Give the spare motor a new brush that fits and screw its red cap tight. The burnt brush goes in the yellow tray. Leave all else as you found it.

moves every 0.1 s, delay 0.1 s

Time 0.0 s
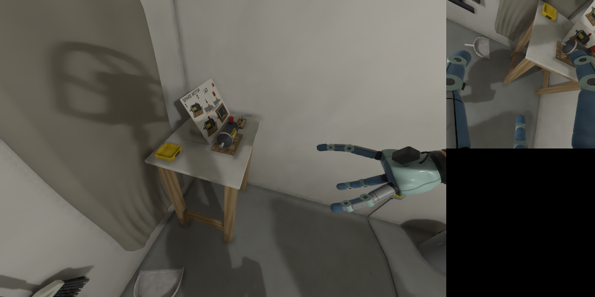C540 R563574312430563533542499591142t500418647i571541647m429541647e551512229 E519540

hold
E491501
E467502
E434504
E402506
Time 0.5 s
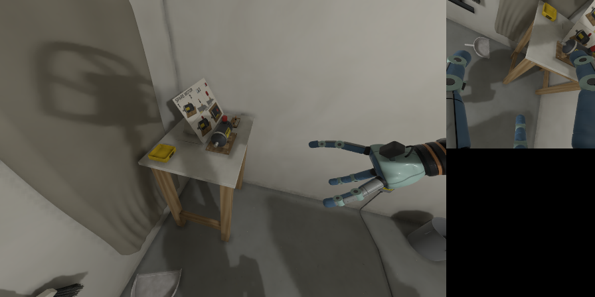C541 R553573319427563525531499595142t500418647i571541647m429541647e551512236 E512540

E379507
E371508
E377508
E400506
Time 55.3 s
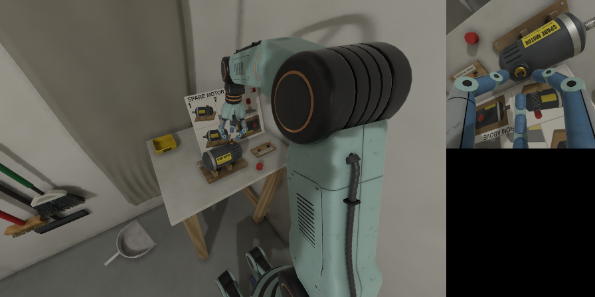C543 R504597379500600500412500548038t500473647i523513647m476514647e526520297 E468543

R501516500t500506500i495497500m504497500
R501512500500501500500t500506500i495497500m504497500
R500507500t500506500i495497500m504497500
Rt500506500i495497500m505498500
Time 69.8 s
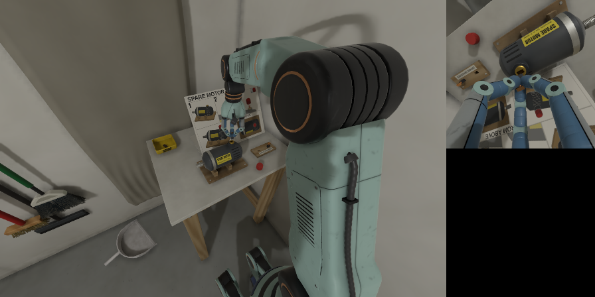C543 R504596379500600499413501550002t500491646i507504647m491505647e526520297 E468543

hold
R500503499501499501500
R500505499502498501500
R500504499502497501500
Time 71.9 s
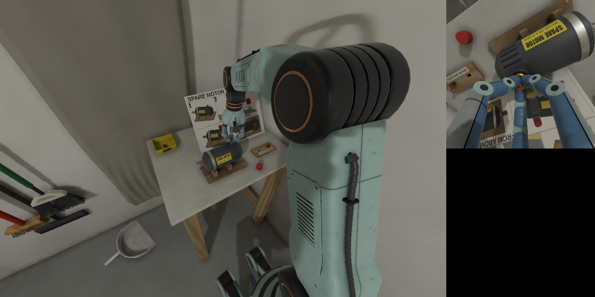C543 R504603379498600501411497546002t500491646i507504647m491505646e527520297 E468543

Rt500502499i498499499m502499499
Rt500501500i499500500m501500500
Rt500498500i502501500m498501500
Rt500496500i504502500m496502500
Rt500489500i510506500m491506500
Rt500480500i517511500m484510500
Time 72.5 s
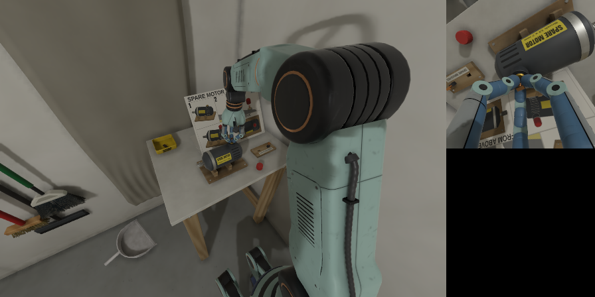C543 R504603379498600501411497546011t500486647i511506647m487507647e527520297 E468543

Ri515509500m487508500
Rt500490500
hold
hold
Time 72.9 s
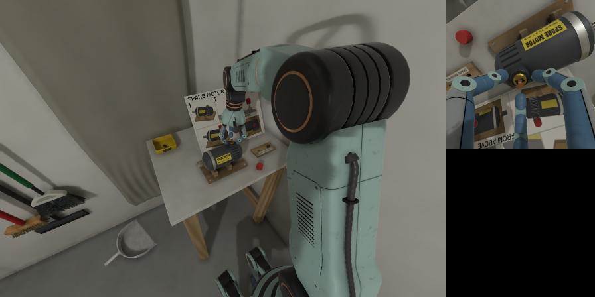C543 R504603379498600501411497546043t500470647i525514647m475515647e527520297 E468543

R500495500
R500486500500500499500
R505483496502500499500
R513488490505500500500
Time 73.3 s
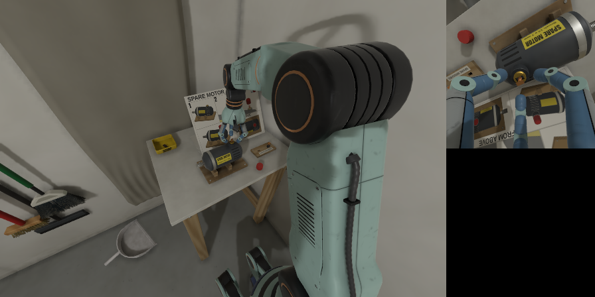C543 R504600379499600502411498546044t500470647i526515647m474515647e527519295 E468543

R521497485509501502500
R527508483513501503500
R533517484514501502500
R538523485513501501500
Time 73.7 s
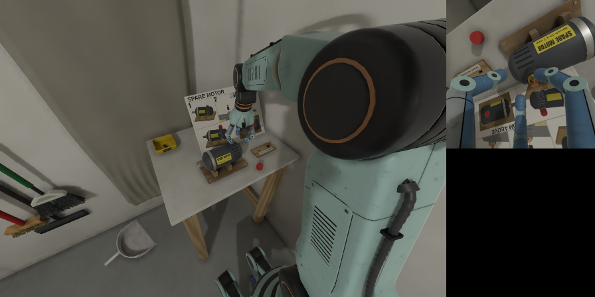C543 R514600373495598517412488546044t500470647i526515647m474515647e532513279 E468543

R539525489506502499500
R536527493493502497500
R532529496486501496500
R526528499485501497500
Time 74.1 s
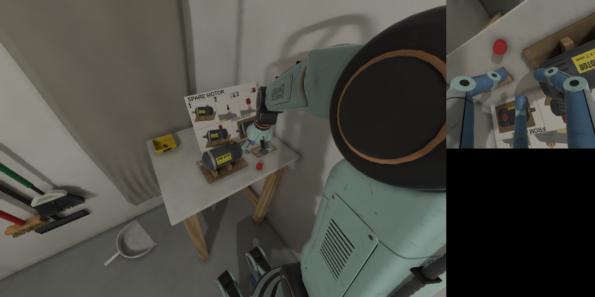C543 R531612369498598518413489548044t500470647i526515647m474515647e533513282 E468543

R519526499487501498500
R511525500490501499500
R505518501494501500500
hold
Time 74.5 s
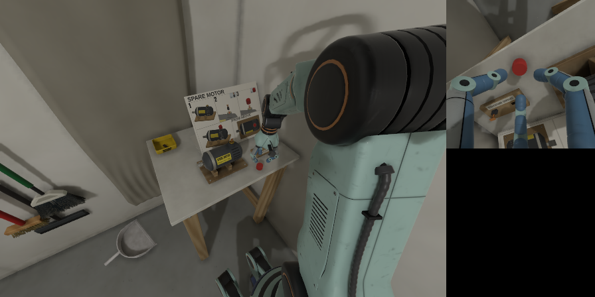C543 R538623368500600501413499550044t500470647i526515647m474515647e534518294 E468543

R500501500
hold
hold
R500509500
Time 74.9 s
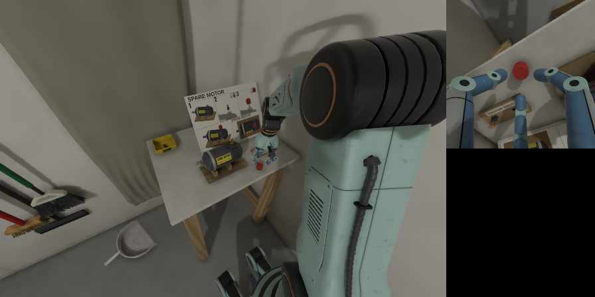C543 R538624368500600500414500550044t500470647i526515647m474515647e534518294 E468543

R499518500500499499500
R499521500
R499521500
R500517500
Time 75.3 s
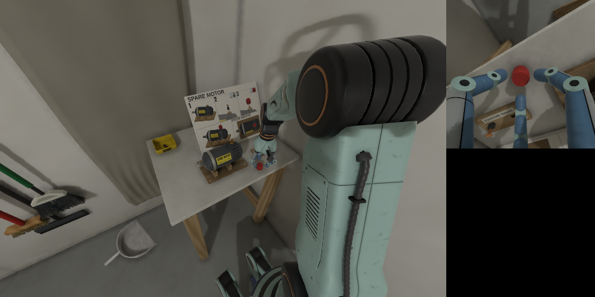C543 R538632368501600500413501549044t500470647i526515647m474515647e534520298 E468543

R500512500
R500506500
R500502500
hold
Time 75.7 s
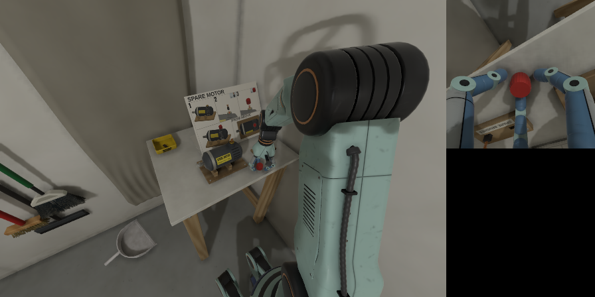C543 R538636368501600500413500549044t500470647i526515647m474515647e534521300 E468543

hold
Rt500506500i495498500m504497500
hold
Rt500506500i495498500m504497500
Rt500506500i496497500m505498500
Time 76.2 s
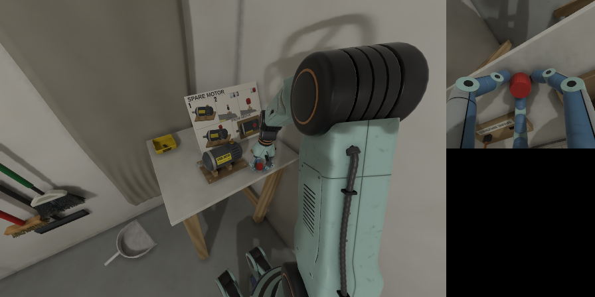C543 R538636368501600500413500549034t500476647i522513647m478513647e534521300 E468543

Rt500506500i496497500m505498500
Rt500506500i496497500m505498500
Rt500506500i495497500m504497500
Rt500507497i491495496m508495496
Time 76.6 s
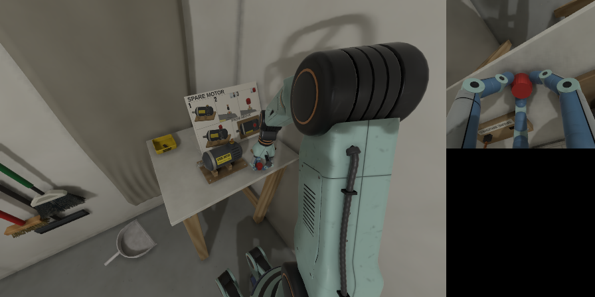C543 R538636368501600500413500549026t500481648i519511648m481511647e534521300 E468543

Rt500519489i476486485m523486485
Rt500529481i465479471m535479471
Rt500531479i463478468m538478468
Rm537479469
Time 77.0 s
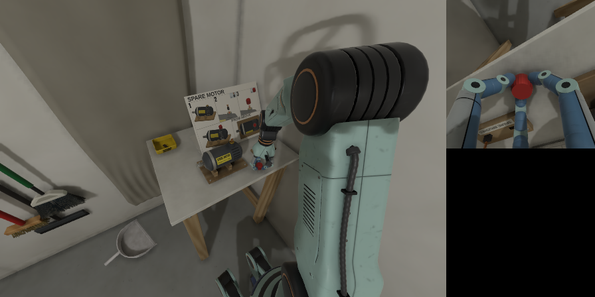C543 R538636368501600500413500549022t500483646i517510646m483510646e534521300 E468543

hold
hold
R500493500m536478469
R499485500501500500500
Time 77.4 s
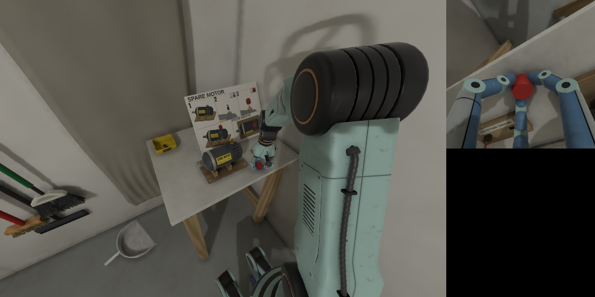C543 R538635368501600500413500549022t500484646i517510646m483511646e534520299 E468543

R498478500504500501500
R496473499507500501500
R492467499512500501500
R486464500515500501500
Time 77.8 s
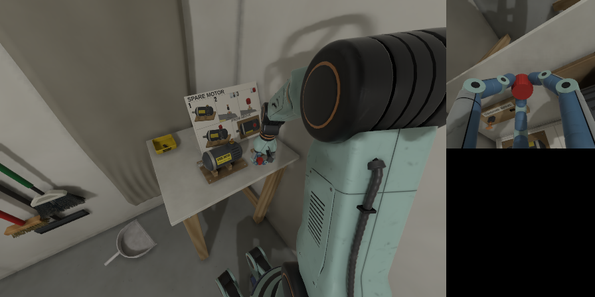C543 R536623368499599512413494549022t500483646i517510646m483511646e533515288 E468543

R480463501515500502500
R474462504513500503500
R469463508505500503500
R465465512497500502500
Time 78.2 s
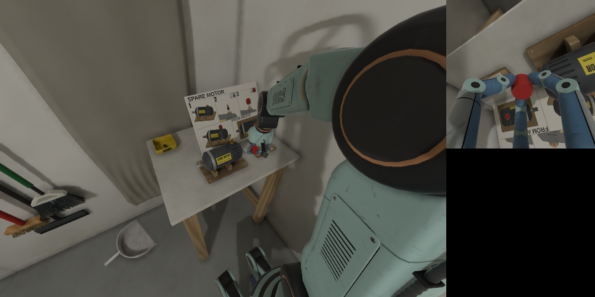C543 R525606371496596528414482547022t500483646i517510646m483511646e533512274 E468543

R465471515489500500500
R466477515485499499500
R469485515485500498500
R472493514487500497500
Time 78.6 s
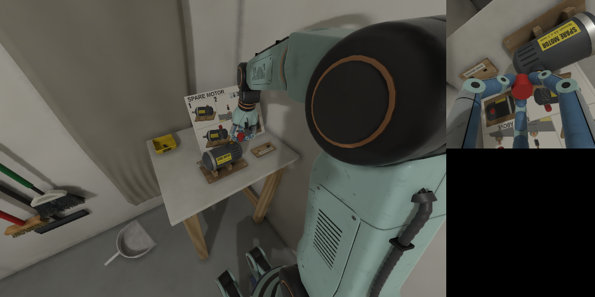C543 R510596376498600510413493550022t500483646i517510646m483511646e530516288 E468543

R480504510491500498500
R489511506495500499500
R496508502
hold
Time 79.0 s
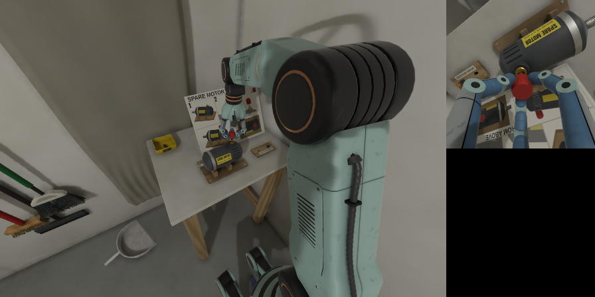C543 R504598379500600500413500550022t500483646i517510646m483511646e526520297 E468543

hold
hold
R502506500t500529481i463478468m537478469
R503511500
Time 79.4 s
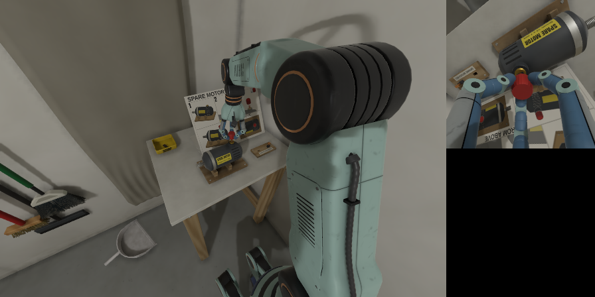C543 R504599379500600500413500550022t500483646i517510646m483511646e527520297 E468543

R502511500
R501510499
R500509500
R500507500
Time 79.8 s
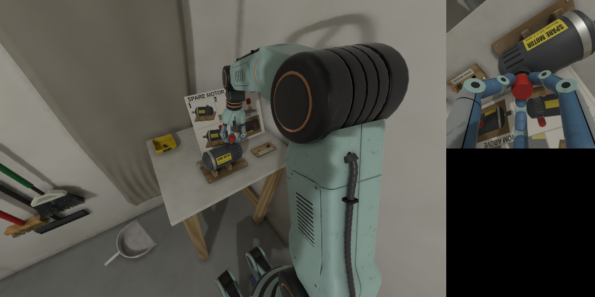C543 R505604379500600501413500550022t500484646i517511646m483511646e526521298 E468543

R500504500
hold
R500502500499500500500
hold
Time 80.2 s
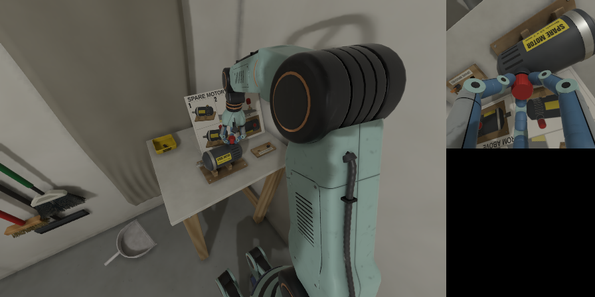C543 R504604379500600500413500550022t500483646i517510646m483511646e526521298 E468543

hold
R500502500500510500500
R500502501500521500500
R499502501500534500500
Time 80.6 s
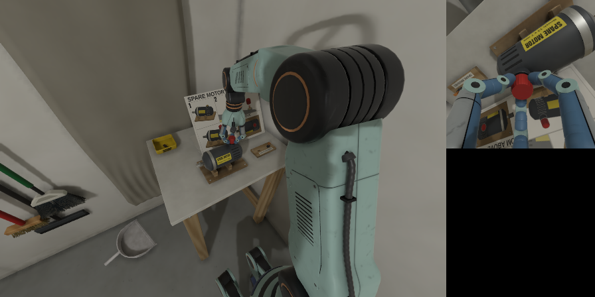C543 R504604379500600500422500562022t500483646i517510646m483511646e526521298 E468543

R499502501500544500500
R499502501500548500500
R499502501500549500500
R500502502500549499500
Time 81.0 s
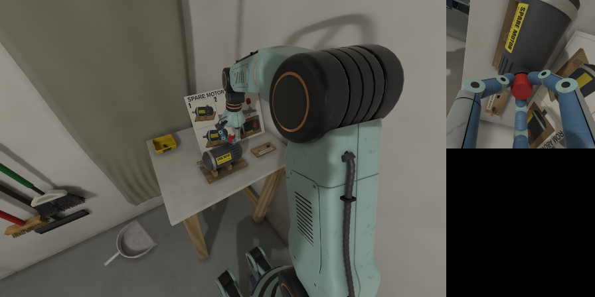C543 R504604379499600500479500598022t500483646i517510646m483510646e526521298 E468543

R500502502500549499500
R500502501500549500500i462480468m536479470
R500502501500550500500
R501502501500549500500
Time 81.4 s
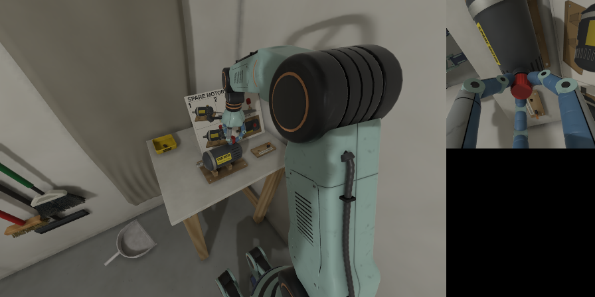C543 R504604379499600500550500586022t500483646i517510646m483510646e526521298 E468543

R501502501500549499500
R501502501500549499500
R501502501500550499500
R502502501500549500500
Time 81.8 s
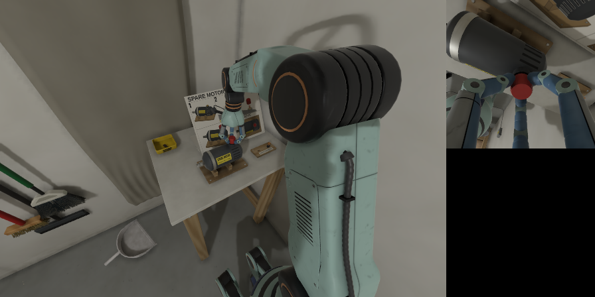C543 R504604379500600500595500530022t500483646i517510646m483510646e526521298 E468543

R502502501500550500500
R502502500500549499500
R502502500500550499500
R502502500500550499500
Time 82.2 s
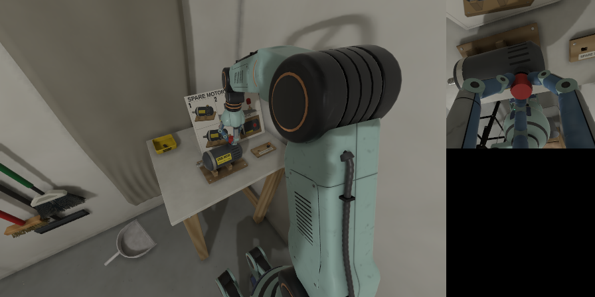C543 R504604379499600500590501457022t500483646i517510646m483510646e526521298 E468543

R502502500500548499500
R502502499500540499500
R501502499500530500500
R501502499499517500500
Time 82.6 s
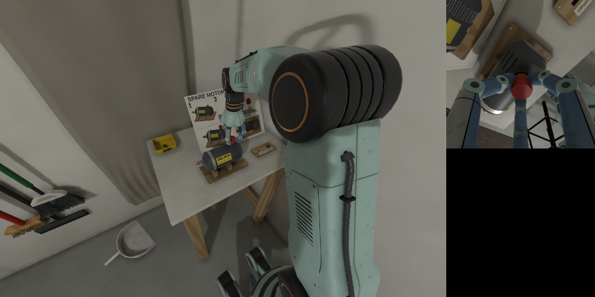C543 R504604379499600501548501413022t500483646i517510646m483510646e526521298 E468543

hold
hold
Rt500523487i470484479m530483479
R501502499500498500500t500508497i488494495m511494495
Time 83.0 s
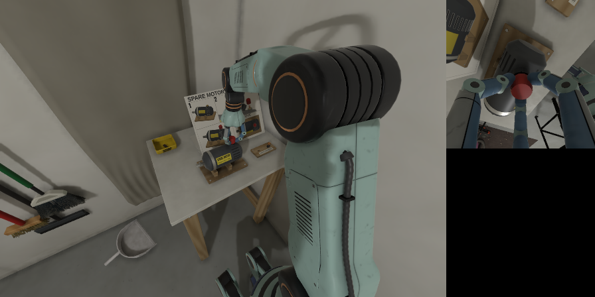C543 R504604379499600500547500412022t500483646i517510646m483510646e526521298 E468543

R501502499500490500500t500499500i501500500m499500500
R501502499499480500500t500497500i503501500m498502500
R501502499499466500500t500496500i504502500m497503500
R500502500500454500500t500493500i506504500m495504500
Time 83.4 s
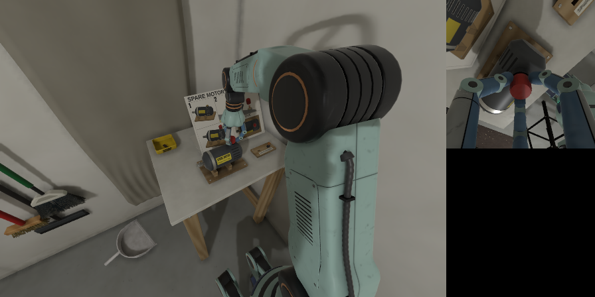C543 R504605379499600500572500430029t500478646i520511646m480511646e526521298 E468543

R500500500500450500500t500493499i504503500m495504500
R500499499500449500500t500495500m497502500
R500500500500449500500t500499500
R500500500500450500500
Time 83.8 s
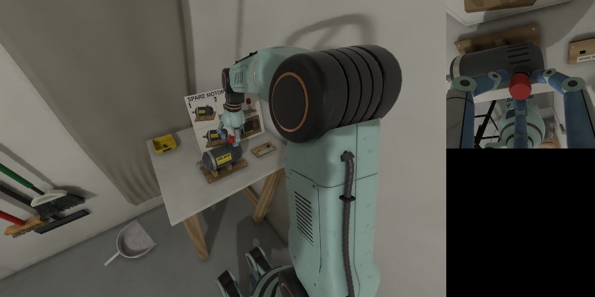C543 R504605379500600500600500499040t500472646i523514646m476514646e526521298 E468543

R500500500499449501500
R500500500499449501500
R500500500500449500500
R500500500500449500500
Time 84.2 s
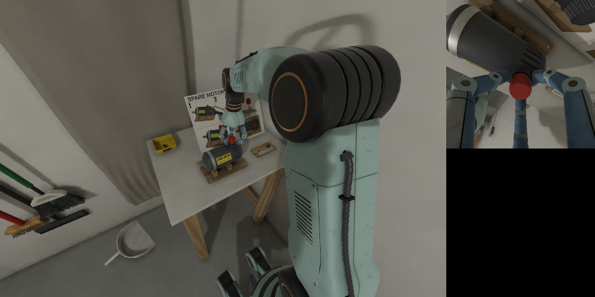C543 R504605379500600500572500570039t500473646i524514646m476514646e526521298 E468543

R500500500500449500500
R500500500500448501500
R500500500500449501500
R500500500500450500500
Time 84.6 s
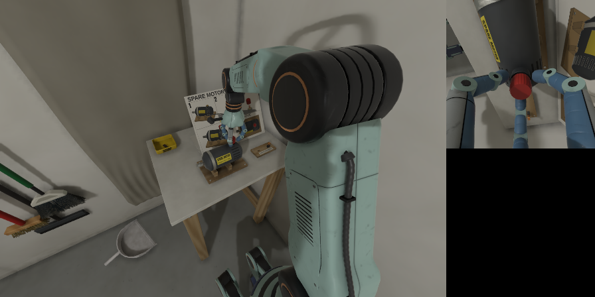C543 R504605379499600500503500600039t500473646i524514646m476514646e526521298 E468543

R500500500500449500500
R500500500499450500500
R500500500499449500500
R500500500500449500500
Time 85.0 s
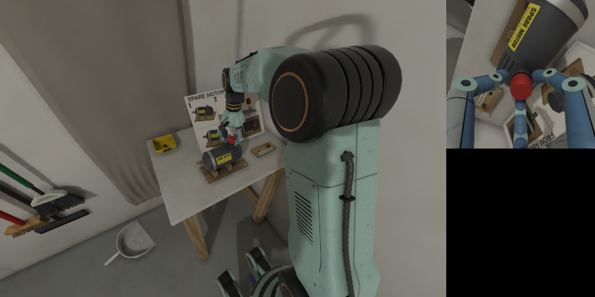C543 R504605379500600500432500573039t500473646i524514646m476514646e526521298 E468543

R500500500500449500500
R500500500500450500500
R500500500500449501500
R500500500500449501500
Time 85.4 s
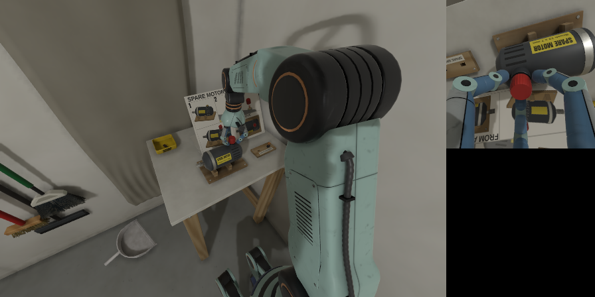C543 R504605379499600500400499504039t500473646i524514646m476514646e526521298 E468543

R500500500500450500500
R500500500500449500500
R500500500500449500500
R500500500500449500500
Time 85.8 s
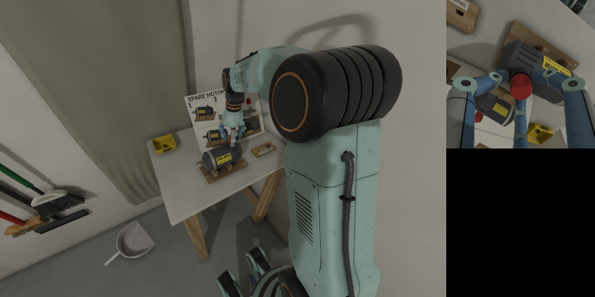C543 R504605379500600500425500433039t500473646i524514646m476514646e526521298 E468543

R500500500500449500500
R500500500500451500500
R500500500500459500500
R500500500500469500500
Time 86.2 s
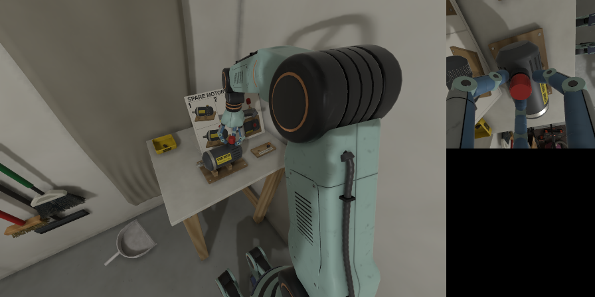C543 R504605379500600500492500400039t500473646i524514646m476514646e526521298 E468543

R500500500500483500500
hold
hold
Rt500504500i497498500m503498500
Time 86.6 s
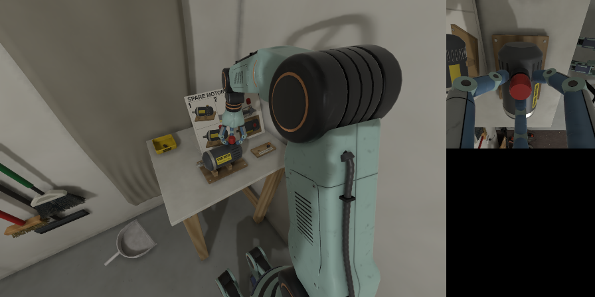C543 R504605379500600500502500400039t500473646i524514646m476514646e526521298 E468543

R500500500500501500500
Rt500504500m503498500
R500500500500501500500t500504500i497498500m503498500
R500500500500502500500t500504500i497498500m503498500
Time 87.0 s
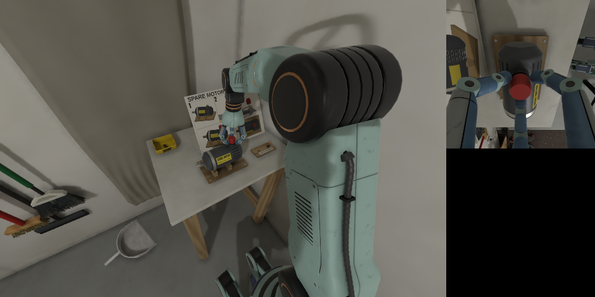C543 R504605379500600500501500400031t500477646i520512646m479512646e526521298 E468543

R500500500500503500500t500504500m503498500
R500500500500510500500t500499500i497498500m504498500
R500500500500519500500i497498500m501499500
R500500500500533500500t500507497i493496497m507496497
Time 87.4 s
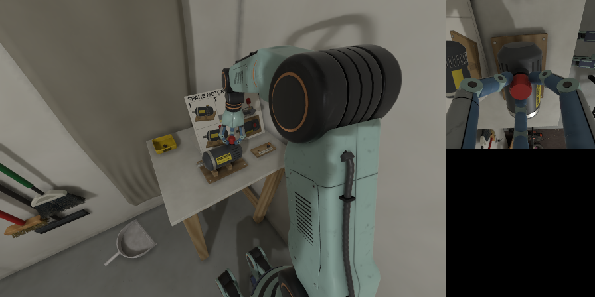C543 R504605379500600500485500401027t500478647i519510647m481511647e526521298 E468543

R500500500500544500500t500520491i478488487m522487487
R500500500500550500500t500529484i467482475m533480475
R500500500500552500500t500532480i463480469m536478469
R500499500500551500500
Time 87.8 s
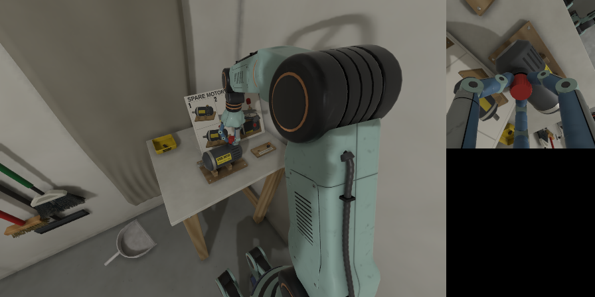C543 R504605379499600500423500436022t500481646i517509645m484511646e526521298 E468543

R500499500500550499500t500530481
R499499500500551499500
R499499500500551500500
R500499500500551500500
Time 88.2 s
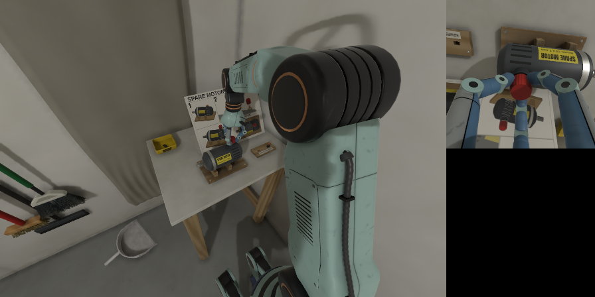C543 R504605379500600500400500508022t500481645i517509645m484511645e526521298 E468543

R500499500500551500500
R500499500500552500500
R500499500500551499500
R500499500500550499500
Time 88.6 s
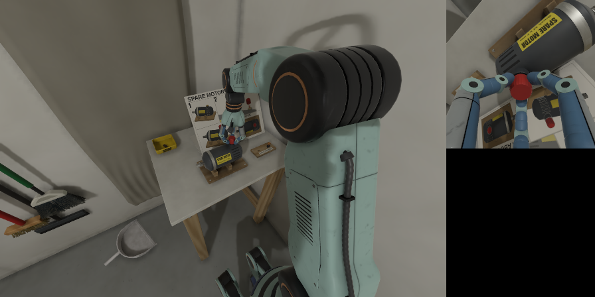C543 R504605379500600500435500576022t500482645i517509645m484511645e526521298 E468543

R500499501500550500500
R500499501501551500500
R500499500500551499500
R500499500500551499500
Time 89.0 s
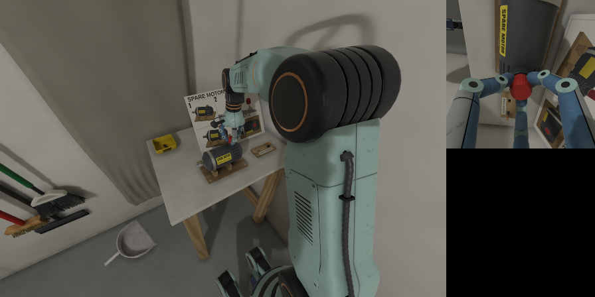C543 R504605379500600500506500600022t500482645i517509645m484511645e526521298 E468543

R500499501500551500500
R501499500501550500500
R501499500500551499500
R500499500500551499500
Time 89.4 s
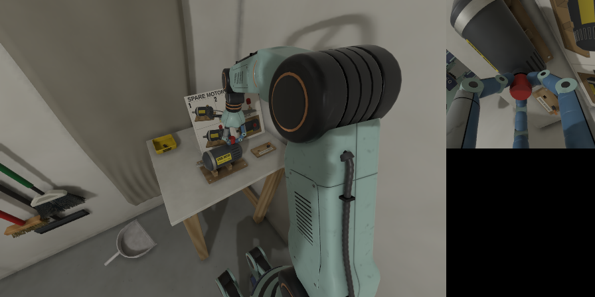C543 R504605379500600500574501567022t500481645i517509645m484511645e526521298 E468543

R501499500500552499500
R501499500500551500500
R501499500500550500500i463482470m535478470
R501499500500551499500
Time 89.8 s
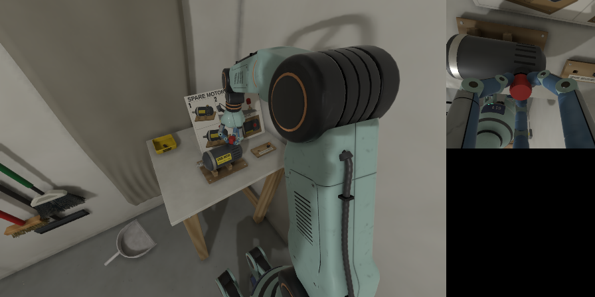C543 R504605379499600500600501496022t500481645i517509645m484511645e526521298 E468543

R501499500500551499500
R500499499500551499500
R500499499500550499500
R500499499500542500500
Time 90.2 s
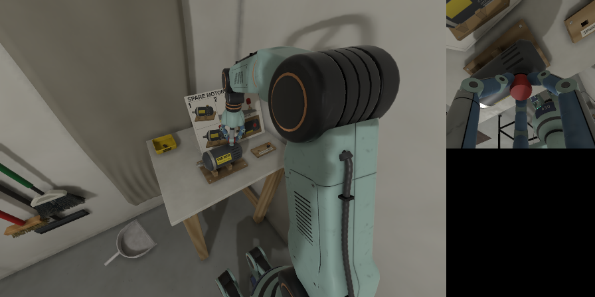C543 R504605379500600500570500428022t500482645i516509645m483511645e526521298 E468543

R500499499500531500500
R500499499500516500500
hold
R500499499500501500500
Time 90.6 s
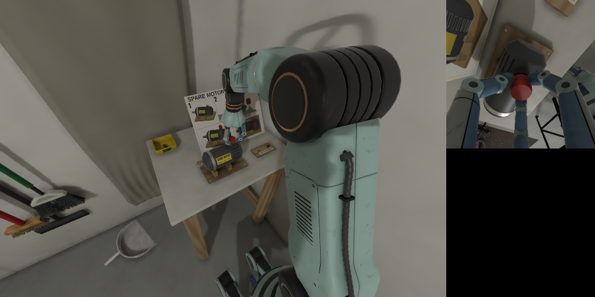C543 R504605379499600500546500411022t500482645i516509645m483511645e526521298 E468543

hold
hold
Rt500523487i471485480m529483480
R500499499500497500500t500508496i489494495m511494495
R500499499500489500500t500499500i501500500m499500500
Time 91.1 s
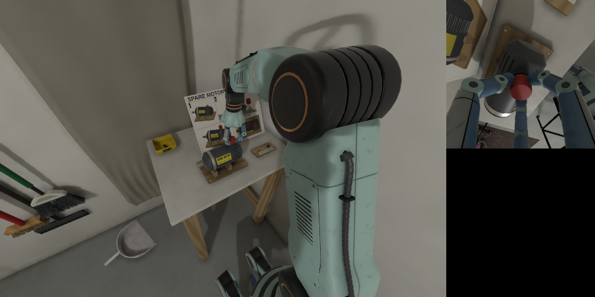C543 R504605379499600500546500411023t500481646i517510646m483511646e526521298 E468543

R500499499500479500500t500497500i503501500m498502500
R500500500499465500500t500496500i504502500m496503500
R500500500499454500500t500495500i505503500m495503500
R500500500500450500500t500495500
